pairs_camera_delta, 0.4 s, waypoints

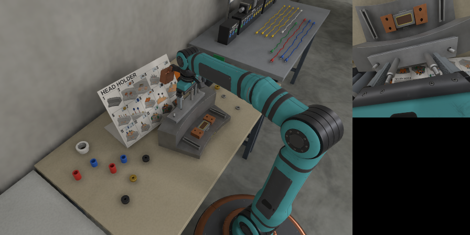R 50 -88 1176, -1 70 72, -58 58 -57, 110. Base. Camera 949, 1 -70 -72

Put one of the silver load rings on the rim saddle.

position x=-1 y=-7 z=-8 rotation rx=+0.0 ry=+0.0 rz=+0.1 | base forward=+0 left=+0 turn_left=+0.0
